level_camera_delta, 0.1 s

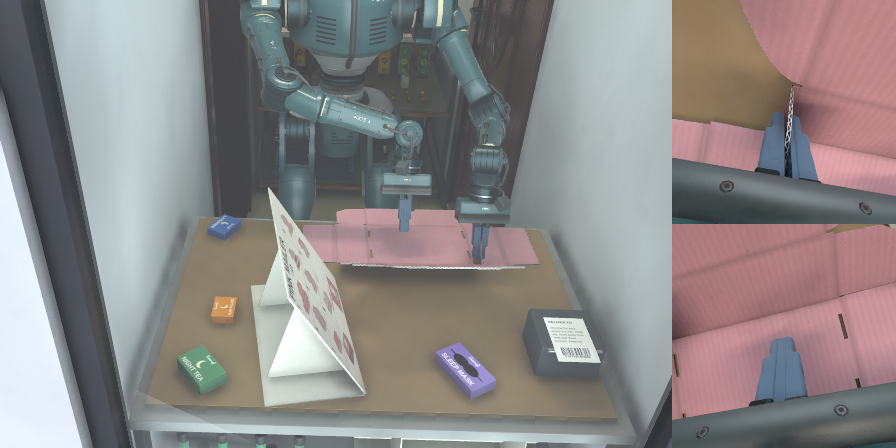R 192 887 1279, 0 86 -51, -100 0 0, 0. L 354 905 1213, 1 94 -33, -100 -1 -3, 2. Base. Camera 1769, 2 57 82, 100 -4 0

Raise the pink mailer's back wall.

R501522504500499500501 L501506498498499500501 B500500500
